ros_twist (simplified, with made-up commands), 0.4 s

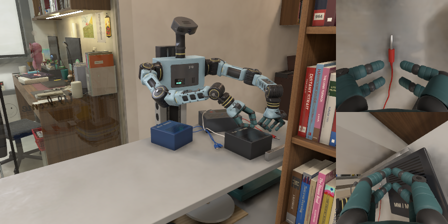R 695 41 138, 50 56 -66, -4 -74 -67, 0, tips 19 -8 131, 19 8 131, -19 8 131, -19 -8 131. L 599 263 27, 1 0 -100, -6 -100 0, 26, tips 19 21 109, 19 -21 109, -19 -21 109, -19 21 109. Base. Camera 1574 -766 559, -87 39 -30, 41 91 -2

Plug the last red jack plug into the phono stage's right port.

right_twist: {linear: {x: 0.000, y: 0.000, z: 0.000}, angular: {x: 0.00, y: 0.00, z: 0.00}}
right_gripper: {position: 0.000}
right_thumb: {thumb_x: 0.000, thumb_y: 0.000, thumb_z: 0.000}
right_index: {index_x: 0.000, index_y: 0.000, index_z: 0.000}
right_middle: {middle_x: 0.000, middle_y: 0.000, middle_z: 0.000}
right_ring: {ring_x: 0.000, ring_y: 0.000, ring_z: 0.000}
left_twist: {linear: {x: 0.001, y: 0.000, z: -0.065}, angular: {x: 0.00, y: 0.01, z: 0.00}}
left_gripper: {position: 0.026}
left_thumb: {thumb_x: 0.000, thumb_y: 0.000, thumb_z: 0.000}
left_index: {index_x: 0.000, index_y: 0.000, index_z: 0.000}
left_middle: {middle_x: 0.000, middle_y: 0.000, middle_z: 0.000}
left_ring: {ring_x: 0.000, ring_y: 0.000, ring_z: 0.000}
cmd_vel: {linear: {x: 0.000, y: 0.000}, angular: {z: 0.000}}
